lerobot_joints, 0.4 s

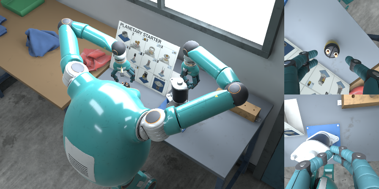R joints 107 67 -76 117 107 -88 164, 400 -152 238, 0 0 -100, -2 -100 0, 0, tips 0 -6 144, 12 5 145, -12 10 146. L joints 84 78 -73 140 -93 81 -148, 308 210 121, 1 0 -100, -65 76 0, 62, tips 0 40 146, 12 -39 147, -12 -39 147. Torso joints 468. Base. Camera -500 -706 1465, 45 44 -78, 63 -77 -8
{"right_j1.pos": 107.2, "right_j2.pos": 66.8, "right_j3.pos": -76.4, "right_j4.pos": 116.7, "right_j5.pos": 106.5, "right_j6.pos": -87.9, "right_j7.pos": 164.2, "right_grip.pos": 0, "right_thumb_x.pos": 0.0, "right_thumb_y.pos": -6.1, "right_thumb_z.pos": 144.0, "right_index_x.pos": 11.5, "right_index_y.pos": 4.6, "right_index_z.pos": 144.9, "right_middle_x.pos": -11.5, "right_middle_y.pos": 10.1, "right_middle_z.pos": 145.8, "left_j1.pos": 84.0, "left_j2.pos": 77.7, "left_j3.pos": -73.4, "left_j4.pos": 140.4, "left_j5.pos": -92.6, "left_j6.pos": 80.9, "left_j7.pos": -147.6, "left_grip.pos": 49, "left_thumb_x.pos": 0.0, "left_thumb_y.pos": 40.0, "left_thumb_z.pos": 145.8, "left_index_x.pos": 11.5, "left_index_y.pos": -38.9, "left_index_z.pos": 146.5, "left_middle_x.pos": -11.5, "left_middle_y.pos": -39.2, "left_middle_z.pos": 146.6, "t1.pos": 467.7, "forward.pos": 0.0, "left.pos": 0.0, "turn_left.pos": 0.0}

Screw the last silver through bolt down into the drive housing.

{"right_j1.pos": 107.1, "right_j2.pos": 66.7, "right_j3.pos": -76.3, "right_j4.pos": 116.9, "right_j5.pos": 106.5, "right_j6.pos": -87.8, "right_j7.pos": 164.0, "right_grip.pos": 8, "right_thumb_x.pos": 0.0, "right_thumb_y.pos": -15.2, "right_thumb_z.pos": 145.3, "right_index_x.pos": 11.5, "right_index_y.pos": 13.9, "right_index_z.pos": 146.6, "right_middle_x.pos": -11.5, "right_middle_y.pos": 14.6, "right_middle_z.pos": 146.3, "left_j1.pos": 84.0, "left_j2.pos": 77.8, "left_j3.pos": -73.4, "left_j4.pos": 140.4, "left_j5.pos": -92.6, "left_j6.pos": 80.8, "left_j7.pos": -147.6, "left_grip.pos": 50, "left_thumb_x.pos": 0.0, "left_thumb_y.pos": 40.3, "left_thumb_z.pos": 145.8, "left_index_x.pos": 11.5, "left_index_y.pos": -39.3, "left_index_z.pos": 146.5, "left_middle_x.pos": -11.5, "left_middle_y.pos": -39.9, "left_middle_z.pos": 146.6, "t1.pos": 467.7, "forward.pos": 0.0, "left.pos": 0.0, "turn_left.pos": 0.0}
